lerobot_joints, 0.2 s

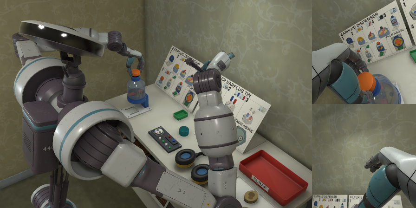R joints 56 34 -18 133 40 -71 70, 642 -70 561, 39 74 -55, 89 -15 43, 119, tips 21 -14 152, 30 130 154, 6 130 155. L joints 77 85 -67 115 60 -60 48, 626 497 283, 1 0 -100, -98 -18 -1, 46, tips 21 -25 153, 35 -90 154, 9 -91 154. Torso joints 536. Camera -253 -874 1193, 49 65 -58, 80 -60 0
{"right_j1.pos": 55.8, "right_j2.pos": 34.5, "right_j3.pos": -17.7, "right_j4.pos": 133.4, "right_j5.pos": 40.2, "right_j6.pos": -70.6, "right_j7.pos": 70.5, "right_grip.pos": 100, "right_thumb_x.pos": 21.3, "right_thumb_y.pos": -13.6, "right_thumb_z.pos": 151.9, "right_index_x.pos": 29.9, "right_index_y.pos": 129.6, "right_index_z.pos": 153.6, "right_middle_x.pos": 5.8, "right_middle_y.pos": 130.3, "right_middle_z.pos": 154.5, "left_j1.pos": 77.1, "left_j2.pos": 84.8, "left_j3.pos": -67.0, "left_j4.pos": 114.8, "left_j5.pos": 59.8, "left_j6.pos": -59.8, "left_j7.pos": 47.6, "left_grip.pos": 38, "left_thumb_x.pos": 21.4, "left_thumb_y.pos": -24.5, "left_thumb_z.pos": 153.1, "left_index_x.pos": 34.7, "left_index_y.pos": -90.1, "left_index_z.pos": 154.4, "left_middle_x.pos": 9.3, "left_middle_y.pos": -90.8, "left_middle_z.pos": 154.1, "t1.pos": 536.1}

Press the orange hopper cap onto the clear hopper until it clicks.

{"right_j1.pos": 55.8, "right_j2.pos": 34.4, "right_j3.pos": -17.7, "right_j4.pos": 133.4, "right_j5.pos": 40.2, "right_j6.pos": -70.5, "right_j7.pos": 70.4, "right_grip.pos": 100, "right_thumb_x.pos": 21.2, "right_thumb_y.pos": -13.5, "right_thumb_z.pos": 151.9, "right_index_x.pos": 30.0, "right_index_y.pos": 129.5, "right_index_z.pos": 153.6, "right_middle_x.pos": 5.7, "right_middle_y.pos": 130.2, "right_middle_z.pos": 154.5, "left_j1.pos": 76.9, "left_j2.pos": 84.6, "left_j3.pos": -67.1, "left_j4.pos": 114.7, "left_j5.pos": 59.5, "left_j6.pos": -59.9, "left_j7.pos": 47.8, "left_grip.pos": 26, "left_thumb_x.pos": 24.5, "left_thumb_y.pos": -59.7, "left_thumb_z.pos": 142.9, "left_index_x.pos": 32.1, "left_index_y.pos": -70.8, "left_index_z.pos": 149.5, "left_middle_x.pos": 8.5, "left_middle_y.pos": -72.3, "left_middle_z.pos": 148.2, "t1.pos": 536.1}
